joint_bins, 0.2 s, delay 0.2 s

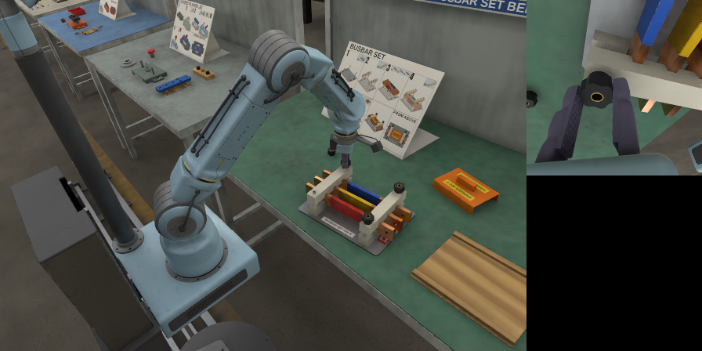R joints 24 39 23 105 -34 48 -125, 562 -64 108, 0 0 -100, -83 -56 0, 29. Torso joints 564. Camera -119 -666 824, 42 65 -63, 78 -62 -12

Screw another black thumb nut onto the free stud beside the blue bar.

116 125 113 129 143 124 182 0 128
